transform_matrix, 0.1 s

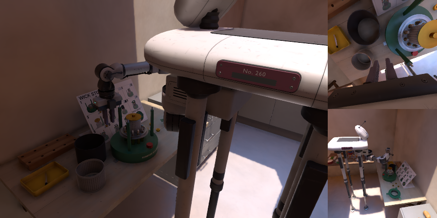R 586 30 247, 1 -1 -100, -19 -98 1, 20. Base. Camera -98 585 725, 52 -74 -44, -81 -59 3
matrix: 0.982 -0.186 0.006 0.586 -0.186 -0.982 -0.011 0.030 0.008 0.009 -1.000 0.247; gripper: 0.020
base: 0.000 0.000 0.000

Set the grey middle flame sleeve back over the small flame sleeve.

matrix: 0.991 -0.135 0.010 0.568 -0.135 -0.991 -0.002 0.082 0.010 0.001 -1.000 0.205
